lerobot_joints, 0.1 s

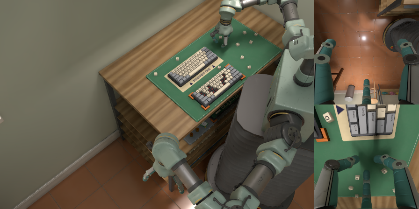R joints 98 80 -111 110 -120 92 -116, 381 -460 69, -1 0 -100, 47 -88 -1, 38, tips 0 -27 146, 24 14 146, -24 14 147. L joints 120 74 -105 107 -122 125 -100, 402 433 245, 0 0 -100, 0 -100 0, 142, tips 0 82 147, 71 -41 147, -71 -41 147. Torso joints 343. Base. Camera 257 825 1386, 21 -50 -84, -94 -34 -4
{"right_j1.pos": 97.9, "right_j2.pos": 80.2, "right_j3.pos": -110.8, "right_j4.pos": 110.2, "right_j5.pos": -120.5, "right_j6.pos": 92.4, "right_j7.pos": -115.7, "right_grip.pos": 27, "right_thumb_x.pos": 0.0, "right_thumb_y.pos": -27.2, "right_thumb_z.pos": 146.4, "right_index_x.pos": 23.6, "right_index_y.pos": 13.5, "right_index_z.pos": 146.2, "right_middle_x.pos": -23.6, "right_middle_y.pos": 13.8, "right_middle_z.pos": 147.0, "left_j1.pos": 119.9, "left_j2.pos": 73.8, "left_j3.pos": -105.0, "left_j4.pos": 107.4, "left_j5.pos": -122.1, "left_j6.pos": 125.4, "left_j7.pos": -100.3, "left_grip.pos": 100, "left_thumb_x.pos": 0.0, "left_thumb_y.pos": 82.0, "left_thumb_z.pos": 146.6, "left_index_x.pos": 71.1, "left_index_y.pos": -41.0, "left_index_z.pos": 146.5, "left_middle_x.pos": -71.1, "left_middle_y.pos": -41.0, "left_middle_z.pos": 146.5, "t1.pos": 343.2, "forward.pos": 0.0, "left.pos": 0.0, "turn_left.pos": 0.0}

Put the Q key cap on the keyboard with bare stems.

{"right_j1.pos": 94.7, "right_j2.pos": 80.3, "right_j3.pos": -110.4, "right_j4.pos": 96.7, "right_j5.pos": -117.2, "right_j6.pos": 88.9, "right_j7.pos": -118.0, "right_grip.pos": 27, "right_thumb_x.pos": 0.0, "right_thumb_y.pos": -26.4, "right_thumb_z.pos": 146.7, "right_index_x.pos": 24.5, "right_index_y.pos": 14.2, "right_index_z.pos": 146.7, "right_middle_x.pos": -23.6, "right_middle_y.pos": 13.9, "right_middle_z.pos": 146.9, "left_j1.pos": 119.9, "left_j2.pos": 73.7, "left_j3.pos": -105.0, "left_j4.pos": 107.4, "left_j5.pos": -122.1, "left_j6.pos": 125.3, "left_j7.pos": -100.3, "left_grip.pos": 100, "left_thumb_x.pos": 0.0, "left_thumb_y.pos": 82.0, "left_thumb_z.pos": 146.6, "left_index_x.pos": 71.1, "left_index_y.pos": -41.0, "left_index_z.pos": 146.5, "left_middle_x.pos": -71.1, "left_middle_y.pos": -41.0, "left_middle_z.pos": 146.5, "t1.pos": 343.2, "forward.pos": -0.1, "left.pos": 0.0, "turn_left.pos": 0.0}
